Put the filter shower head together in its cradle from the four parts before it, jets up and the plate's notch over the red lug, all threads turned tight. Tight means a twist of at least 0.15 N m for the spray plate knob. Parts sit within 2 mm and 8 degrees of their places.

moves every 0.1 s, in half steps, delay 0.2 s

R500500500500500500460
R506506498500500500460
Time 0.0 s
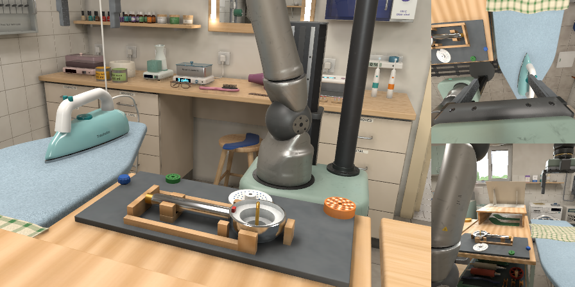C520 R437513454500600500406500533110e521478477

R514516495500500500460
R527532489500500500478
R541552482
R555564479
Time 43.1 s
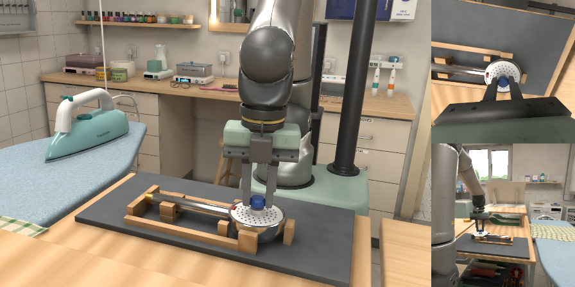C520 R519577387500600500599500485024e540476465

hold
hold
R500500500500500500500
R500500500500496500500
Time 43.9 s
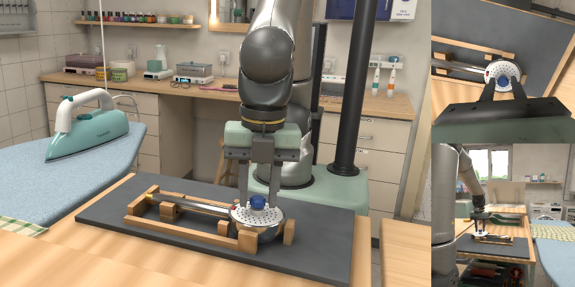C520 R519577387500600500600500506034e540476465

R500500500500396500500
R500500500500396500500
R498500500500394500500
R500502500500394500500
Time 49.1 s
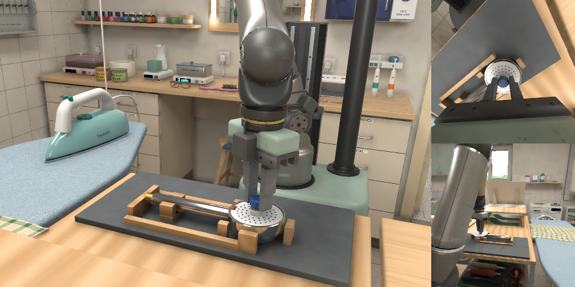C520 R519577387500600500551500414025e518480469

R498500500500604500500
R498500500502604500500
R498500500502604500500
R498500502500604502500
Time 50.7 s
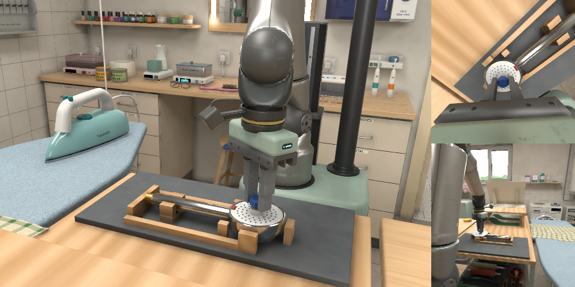C520 R519577387500600500455500589025e534477466

R500500498500604500500
R500500500500604500500
R500500500500606500500
R500500500500606500500
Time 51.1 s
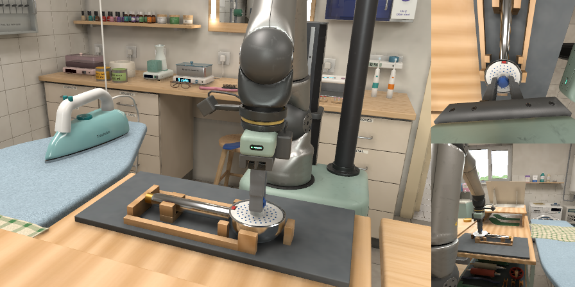C520 R519577387500600500533500595025e536477466

R500500500500604500500e500500502
R500500500500604500500
R500500500500596500500
R500500500500574500500
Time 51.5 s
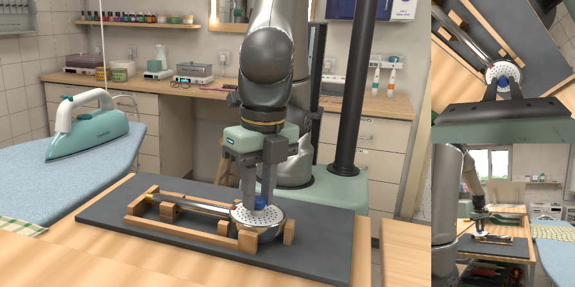C520 R519577387500600500591500542025e537476465

R500500500500550500500
R500500500500524500500
hold
hold
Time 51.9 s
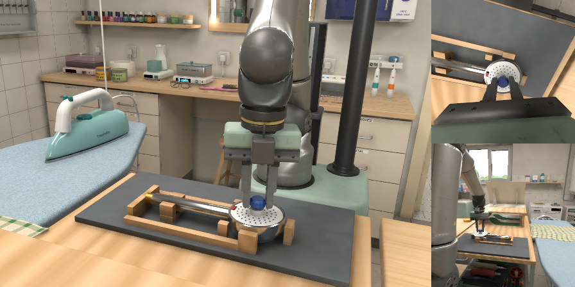C520 R519577387500600500600500494025e537476465

R500500500500500500510
hold
R500500500500498500500
R500500500500478500500
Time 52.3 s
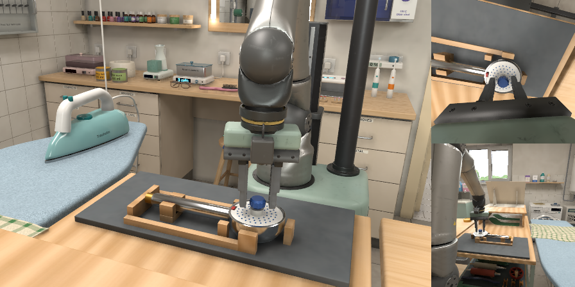C520 R519577387500600500600500492035e538476465

R500500500500452500500
R500500500500426500500
R500500500500406500500
R500500500500398500500
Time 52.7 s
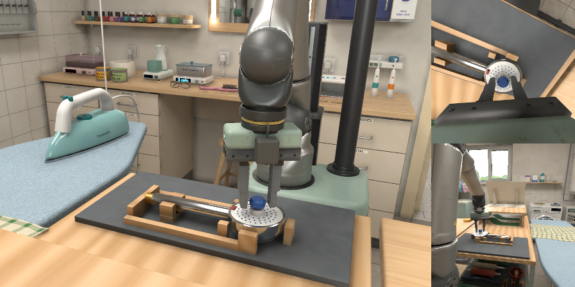C520 R519577387500600500596500527035e537476465

R500500500500396500500
R500500500500394500500
R500500500500394500500
R500500500500396500500e486500503
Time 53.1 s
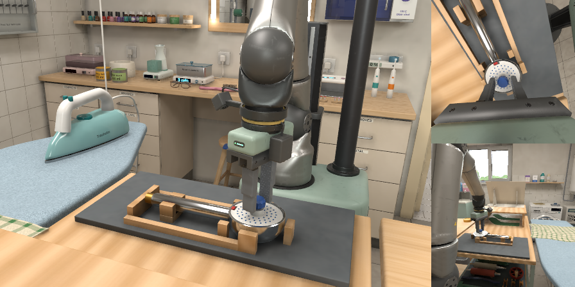C520 R519577387500600500557500582035e537476466

R500500500500396500500
R498500500500394500500
R500500500500396500500
R500500500500396500500
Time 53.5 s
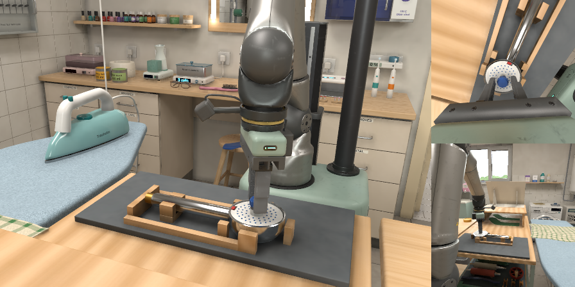C520 R519577387500600500480500598035e534477466

R500500500500396500500
R500500500500394500500
R500500500500394500500
R500500500500396500500
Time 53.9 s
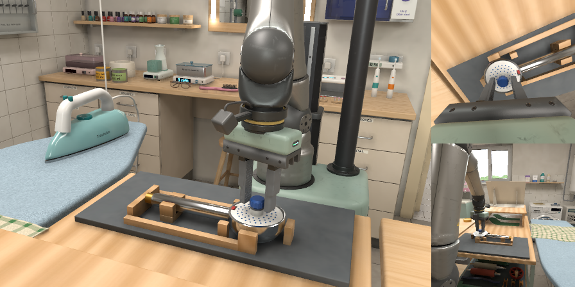C520 R519577387500600500415500553035e533477466

R500500500500396500500
R500500500500396500500e480504503
R500500500500396500500
R498500500500396500500
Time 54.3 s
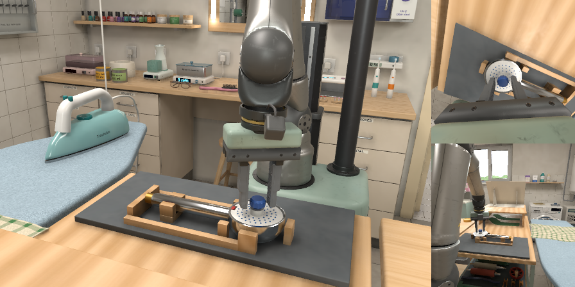C520 R519577387500600500403500476035e531477467

R502500500500394500500
R500500500500394500500
R500500500500396500500
R500500500500396500500
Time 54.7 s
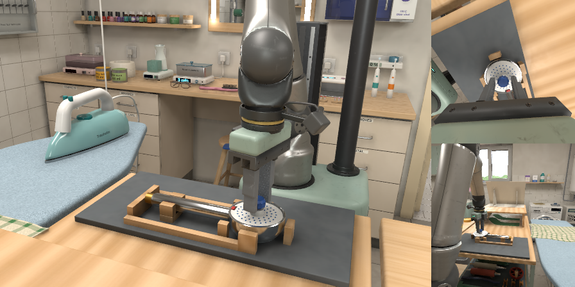C520 R519577387500600500450500413035e527478468

R500500500500396500500e472506504
R500500500500396500500
R500500500498396500500
R500500500498394500500
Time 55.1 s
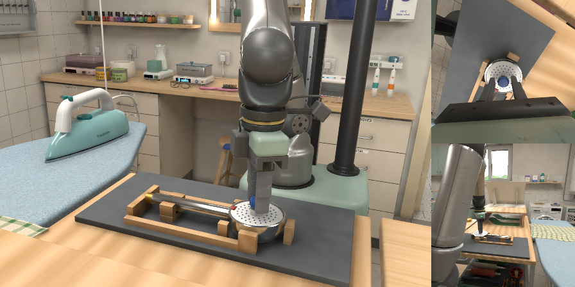C520 R519577387500600500528500404035e522479468

R498500500500396500500e452516505
R500500500500396500500
R500500500500398500500e436528505
R500502500500414500500e422540502
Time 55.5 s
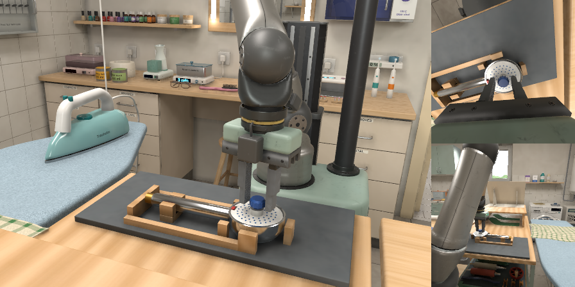C520 R519577387500600500589500454035e514481470

R498502498500436500500e418548500
R500500500500464500500
R500500500500488500500e480512499
hold
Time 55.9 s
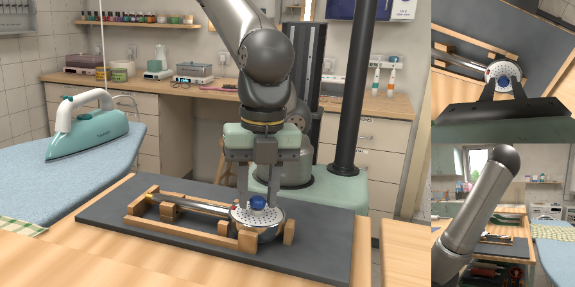C520 R519577387500600500599500511035e498489470

R500500500500500500482
hold
hold
hold
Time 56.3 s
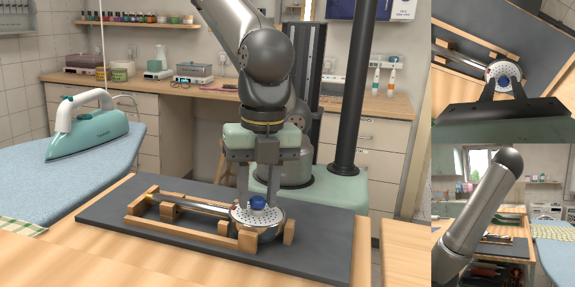C520 R519577387500600500599500514025e495491470

R500500500500504500500
R500500500500538500500e498502500
R500500500500580500490
R500500500500602500500
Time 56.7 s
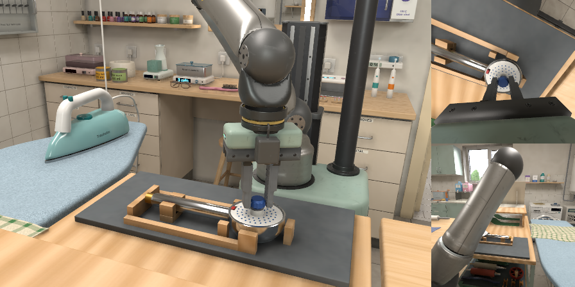C520 R519577387500600500600500508025e496491470

R500500500500608500500
R500500500500606500500
R500500500500606500500
R500500500500608500500
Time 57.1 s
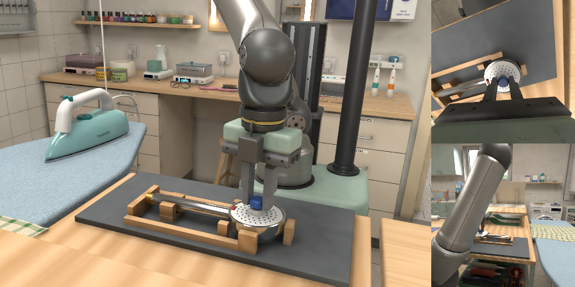C520 R519577387500600500577500437024e505485470

R500500500500606500500
R500500500500606500500
R500500500500606500500
R500500500502608500500
